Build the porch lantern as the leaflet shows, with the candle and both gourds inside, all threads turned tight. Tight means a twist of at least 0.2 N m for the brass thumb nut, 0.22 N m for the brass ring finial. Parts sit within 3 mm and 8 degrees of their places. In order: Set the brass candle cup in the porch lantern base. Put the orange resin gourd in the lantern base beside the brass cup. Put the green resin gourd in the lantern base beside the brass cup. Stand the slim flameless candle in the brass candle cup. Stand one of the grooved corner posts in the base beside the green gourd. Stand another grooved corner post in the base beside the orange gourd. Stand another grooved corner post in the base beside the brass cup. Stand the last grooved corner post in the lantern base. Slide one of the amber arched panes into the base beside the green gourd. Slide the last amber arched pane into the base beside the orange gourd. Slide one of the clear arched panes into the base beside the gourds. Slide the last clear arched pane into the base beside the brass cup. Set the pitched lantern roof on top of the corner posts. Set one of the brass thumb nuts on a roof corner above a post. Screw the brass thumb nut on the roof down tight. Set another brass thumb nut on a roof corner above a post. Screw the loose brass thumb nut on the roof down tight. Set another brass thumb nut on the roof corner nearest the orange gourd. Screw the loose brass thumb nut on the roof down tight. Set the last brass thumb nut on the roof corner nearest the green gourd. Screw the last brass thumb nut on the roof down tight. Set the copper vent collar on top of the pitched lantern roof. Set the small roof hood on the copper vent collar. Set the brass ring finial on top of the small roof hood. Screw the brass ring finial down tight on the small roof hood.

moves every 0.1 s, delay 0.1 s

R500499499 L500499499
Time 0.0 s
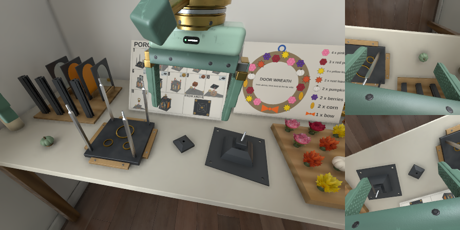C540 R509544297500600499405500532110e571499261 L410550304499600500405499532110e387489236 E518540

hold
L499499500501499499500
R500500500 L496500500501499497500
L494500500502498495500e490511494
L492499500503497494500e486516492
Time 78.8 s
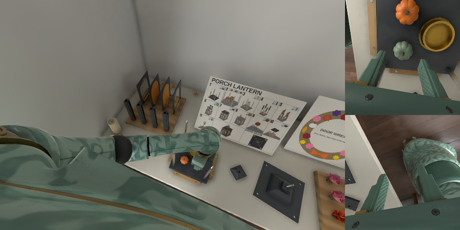C555 R582653216500600500448500414048e632555187 L531667298500600498550502587060e461607286 E524555

L477451511500494501505
L476451512500494501500
L475452512499493501504
L473456514499492501500
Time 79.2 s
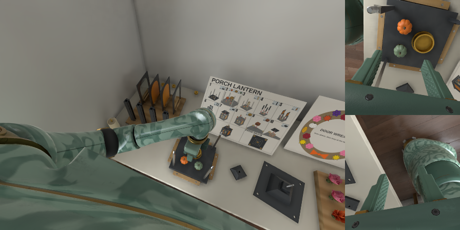C555 R582653216500600500448500414048e632555187 L521646303500600498542501591069e452605291 E524555

L470462515500492501500e473475535
L471473514500492502500e472476530
L473485513499493502500
L478494510499494501500
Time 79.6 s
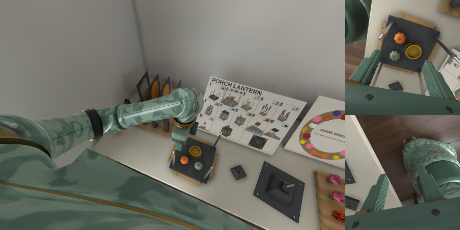C555 R582653216500600500448500414048e632555186 L511633308500600499533501594069e441597303 E524555

L481498509499495501500
L475502512500493500500
L465506517500491500500e468499491
L456510521500489501500e462499486
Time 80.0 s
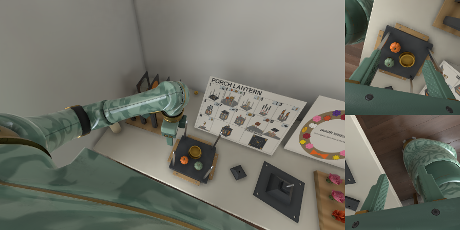C555 R582653216500600500448500414048e632555187 L502632313500600498524502597069e432595304 E524555

L453512522500487501500e461497484
L452514523501486500500e461495483
L452515523501487500500e463493483
L451515524501487501500e466491483
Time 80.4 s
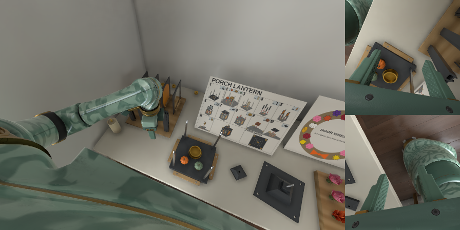C555 R582653216500600500448500414048e632555186 L480637323500600498504502600069e416593298 E524555

L451515524500487501500e470490484
L451516523500487500500
L451516523501487500500
L451515523501487501500
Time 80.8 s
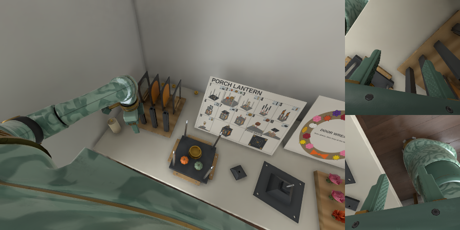C555 R582653216500600500448500414048e632555186 L460644333500600498485502599069e403589291 E524555

L451515524501486501500e484491490
L452515523501487500500e488494491
L451516523501487500500e490495493
L454514522501488501500e494496497
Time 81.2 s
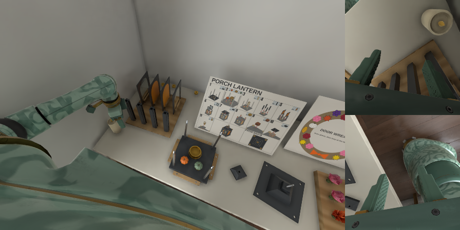C555 R582653216500600500448500414048e632555186 L440650343501600499467501594069e396585287 E524555

L459513519501489501500
L469510515501491500500
L479507509500494500500
L490504505500497501500
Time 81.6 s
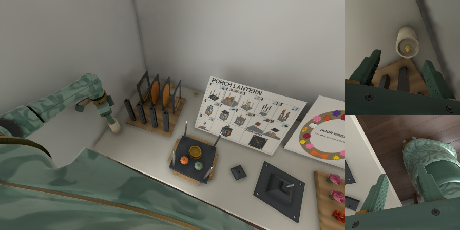C555 R582653216500600500448500414048e632555186 L424655350501600499453501588069e394584286 E524555

L497501502
hold
hold
hold
